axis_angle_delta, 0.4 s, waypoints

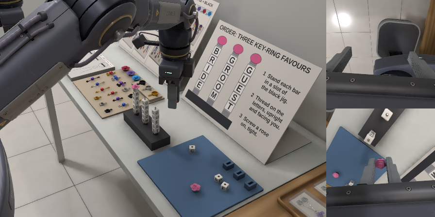R 578 25 126, 0 0 -100, 64 77 0, 20. L 262 217 230, 0 0 -100, 0 -100 0, 110. Base. Camera 230 -654 615, 35 75 -56, 91 -42 0

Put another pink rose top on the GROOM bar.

right position: -2.4 3.1 1.1; rotation: 0.01 0.00 1.00 44.2; gripper: 0.0
left rotation: 0.60 -0.80 -0.03 0.1
